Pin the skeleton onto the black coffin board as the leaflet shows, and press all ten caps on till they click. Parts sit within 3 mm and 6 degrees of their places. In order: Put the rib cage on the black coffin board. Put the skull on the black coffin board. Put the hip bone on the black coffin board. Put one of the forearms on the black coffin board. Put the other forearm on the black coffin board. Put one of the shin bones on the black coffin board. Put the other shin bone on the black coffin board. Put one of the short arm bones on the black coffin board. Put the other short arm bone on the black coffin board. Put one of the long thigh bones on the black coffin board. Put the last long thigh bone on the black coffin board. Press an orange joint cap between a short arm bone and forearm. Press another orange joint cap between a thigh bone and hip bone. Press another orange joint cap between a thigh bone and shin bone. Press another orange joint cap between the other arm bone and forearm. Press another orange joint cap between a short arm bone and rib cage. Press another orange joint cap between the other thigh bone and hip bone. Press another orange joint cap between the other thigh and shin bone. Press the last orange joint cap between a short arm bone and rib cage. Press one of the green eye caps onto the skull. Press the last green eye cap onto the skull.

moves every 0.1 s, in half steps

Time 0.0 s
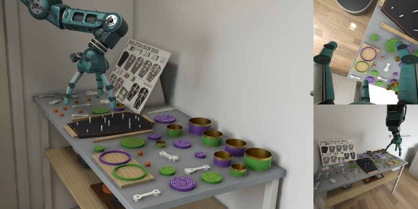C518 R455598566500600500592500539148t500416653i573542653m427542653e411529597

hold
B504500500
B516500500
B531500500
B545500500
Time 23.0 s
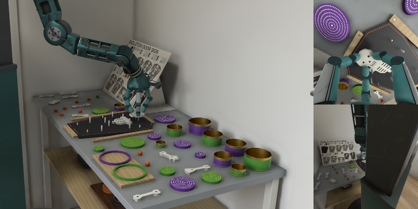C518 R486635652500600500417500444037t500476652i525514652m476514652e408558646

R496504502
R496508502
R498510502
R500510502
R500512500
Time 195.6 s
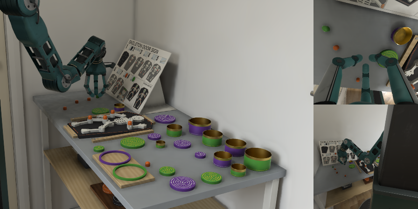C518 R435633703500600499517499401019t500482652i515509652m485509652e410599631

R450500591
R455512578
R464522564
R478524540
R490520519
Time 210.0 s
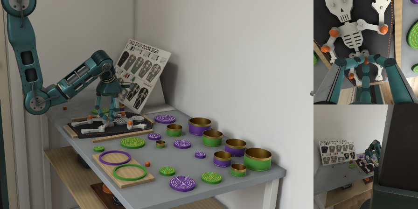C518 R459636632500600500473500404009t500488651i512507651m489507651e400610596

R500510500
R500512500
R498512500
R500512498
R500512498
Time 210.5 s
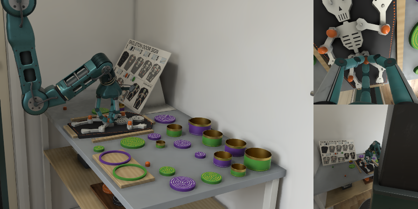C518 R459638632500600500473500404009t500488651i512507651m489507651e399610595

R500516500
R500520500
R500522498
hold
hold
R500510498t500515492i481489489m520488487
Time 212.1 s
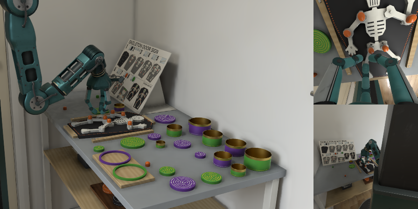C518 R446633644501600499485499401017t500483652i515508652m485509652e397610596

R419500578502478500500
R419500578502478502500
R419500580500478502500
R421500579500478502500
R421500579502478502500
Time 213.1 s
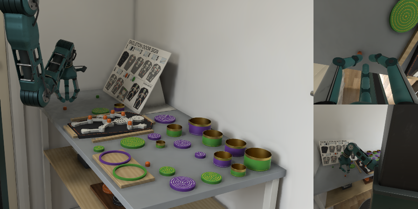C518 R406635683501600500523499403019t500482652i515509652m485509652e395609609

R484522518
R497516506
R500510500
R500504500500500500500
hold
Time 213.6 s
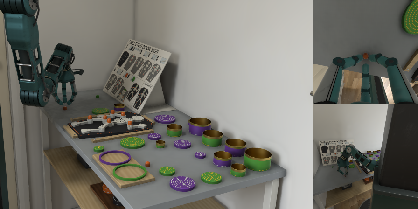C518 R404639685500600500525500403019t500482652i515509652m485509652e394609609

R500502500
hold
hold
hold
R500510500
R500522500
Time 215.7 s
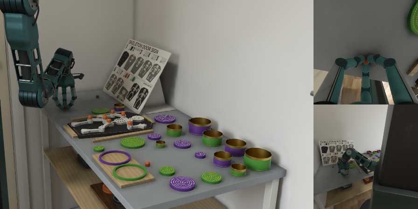C518 R404643685500600500525500403009t500488651i511507651m488507651e394609608

R521436470500508500500
R537446446500514500500
R552470427498518500500
R563488414498522500500
R566496408498522500500
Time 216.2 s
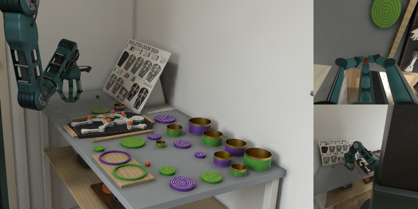C518 R415632671500600500512500401009t500488651i511507651m488507651e395610602

R568500406498524500500
R568502408498524500500
R568502408500524498500
R568502406498524498500
R568502406498524498500
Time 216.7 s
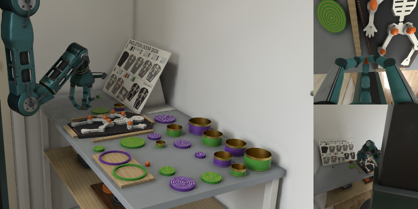C518 R432632646500600501490501400009t500488651i511507651m488507651e390611592

R570500405498524498500
R568502406498524500500
R566502410498524500500
R559504420498520498500
R548506435498516498500
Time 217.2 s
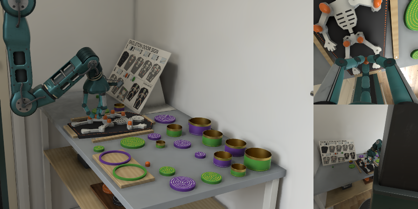C518 R449632623500600501470501405009t500488651i511507651m488507651e390611592

R530508459498510500500
R516510478498506500500
R507510493
R502510498
hold
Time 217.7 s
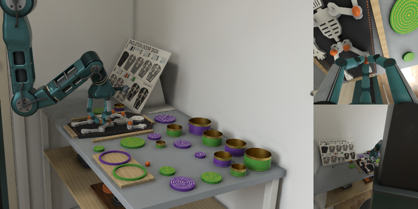C518 R454634618500600500465500406009t500488651i511507651m488507651e391611593

R500502500
hold
hold
R500502500
R500504500t500516491i477488485m523488484
R500508500i477489485m523488484
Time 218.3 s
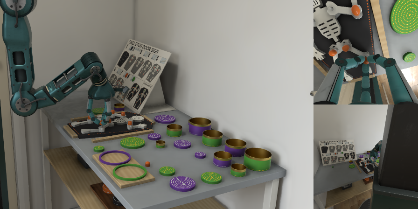C518 R454635618500600500465500406009t500488651i511507651m488507651e391611593

R500510502i477489485m523488484
R500512500i477489485
R500512500i477489485m523488485
R500512500i477489485m523488485
R500512500i477489485m523488485
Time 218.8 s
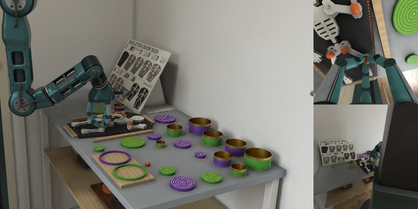C518 R454638618500600500465500406009t500488651i511507651m488507651e390611592

R498512500t500516492i477489485m523488485
R498516500i477489485m523488485
R498520498i477489485m523488485
R498524498t500517490m522488485
hold
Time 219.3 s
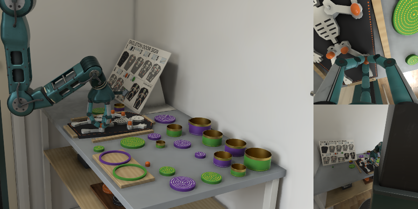C518 R454638618502600500465501406009t500488651i512507651m488507651e389610592

hold
hold
R498510500t500515492i480488487m520489488
R500498498t500507497i491495495m509495495
R500488498t500499500i500500501m500500501
R502480496i501500500m499500500
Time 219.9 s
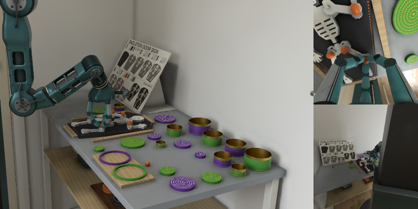C518 R454637618500600500465500406012t500486652i513507652m487508652e390611592

R509472485500504498500t500499499i501501499m499500499
R517472470500508500500
R534484451500516500500t500497501i502501501m498501501
R550496433500522500500t500497501i502501501
R557502419500526500500t500497501i502501501m498501501
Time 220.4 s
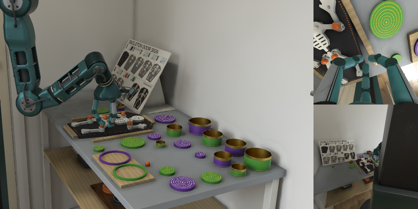C518 R462633606500600500453501412016t500484652i514508652m486508652e396610592

R560500410500526500500
R562498410498526500500t500498501i501501501
R562500410498528500500m499501501
R562500410498528500500
R562500412498528500500
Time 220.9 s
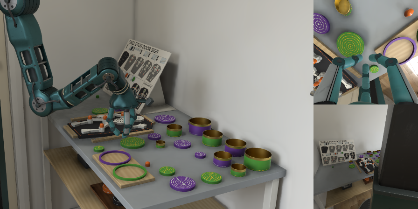C518 R478633582500600500433500426020t500482653i516509653m484509653e410608587

R562500412498528498500
R560500410498528498500
R560500410498526498500
R561502414500526498500
R551512425500524498500
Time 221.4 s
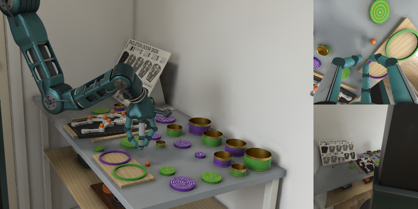C518 R494633560500600501417500444020t500482653i516509653m484509653e424602577

R543520440498520500500
R527524461498512500500
R514520481498506498500
R504516496
R500510500
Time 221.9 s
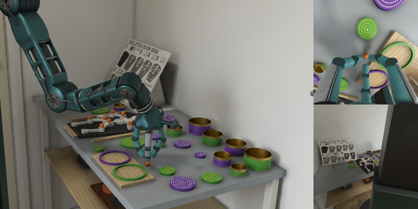C518 R499638552500600500413500451020t500482653i516509653m484509653e428600573

R500506502
R500504500
hold
hold
hold
R500512502
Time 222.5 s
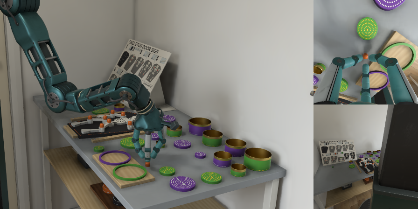C518 R499639552500600499413500451020t500482653i516509653m484509653e428600573

R500522502
R500526500
R500522500
R500516500
R500510500t500503500i497498500m503498500
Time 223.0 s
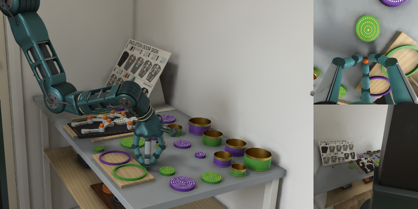C518 R499645552500600500413500451020t500482653i516509653m484509653e427600574

Rt500505500i495497500m505497500
Rt500505500
Rt500505500i495497500m505497500
Rt500504498i494496497m506497497
Rt500511494i485491491m515491491
Rt500518489i477487483m523487483
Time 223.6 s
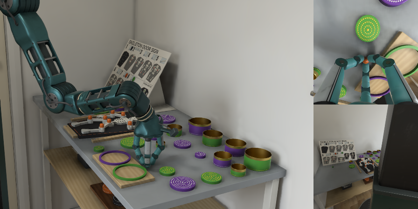C518 R499645552500600499413500451011t500486653i512507653m488507653e427600574

Rt500519489i476486483m524486483
R500500502
R500490502m523487484
R498476504
R496452518500498500500
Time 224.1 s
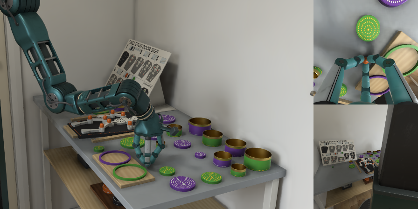C518 R499643553500600500413500451009t500487652i511506652m488507652e427600574

R491436537500496500500
R486446566500492500500
R480468592500488500500
R474488611500486502500
R472496617500488502500
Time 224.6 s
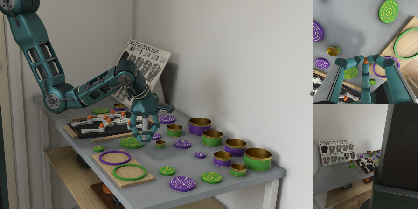C518 R495632571501600499417500444009t500487652i511506652m488507652e424603581

R473500619502488500500
R472502617502486500500
R472502617502486500500
R473500619500486502500
R473500619500486502500
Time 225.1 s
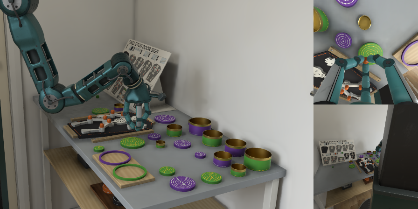C518 R487632602500600499424500434009t500487652i511506652m488507652e416607592

R473500619502486500500
R472500617502486500500
R474500613502486500500
R479502600502488500500
R481506582502492500500
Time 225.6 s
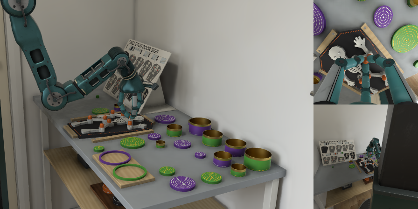C518 R481632632501600499433500426009t500487652i511506652m488507652e414607601

R487508551502494500500
R494508525
R499510508
R500508502
R500506500
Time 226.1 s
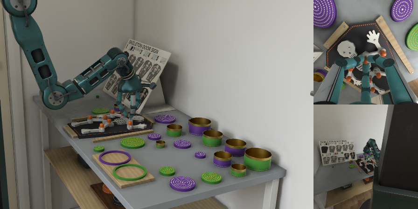C518 R479634639501600500435500424009t500487652i511506652m488507652e413607602

hold
hold
hold
R500502500
R500504500
R500506500
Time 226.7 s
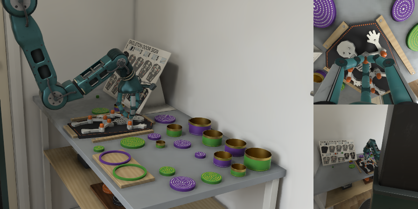C518 R479635639501600500435500424009t500487652i511506652m488507652e413607602

R500510498
R500512498
R500512500
R500512500
R500512500
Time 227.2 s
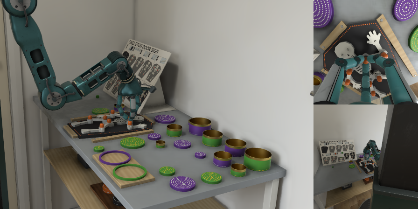C518 R479638639501600500435501424009t500487652i511506652m488507652e412607602

R500514500
R500518500
R500522500
R500526500
hold
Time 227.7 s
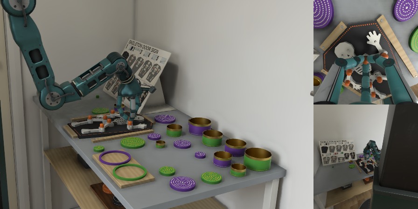C518 R479638639502600501435502424009t500487652i511506652m488507651e412607602

hold
R500512500t500512494i485491491m515491491
R500498500t500503498i496498498m504498498
R500488500t500499500i501500500m499500500
R500480500t500499500m499501500
